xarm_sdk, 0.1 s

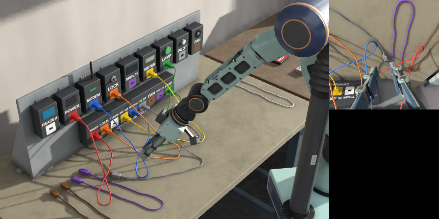R 230 523 141, 22 53 -82, -92 39 0, 30. Base. Camera -1042 616 1209, 81 -9 -58, -12 -99 0
arm.set_servo_cartesian([229.6, 523.3, 141.1, -179.9, 34.9, -113.0])
arm.set_gripper_position(182)
base.move(0.0, 0.0, 0.0)

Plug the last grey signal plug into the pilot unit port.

arm.set_servo_cartesian([238.7, 540.3, 124.0, -180.1, 35.2, -112.9])
arm.set_gripper_position(42)
base.move(0.1, 0.1, 0.0)
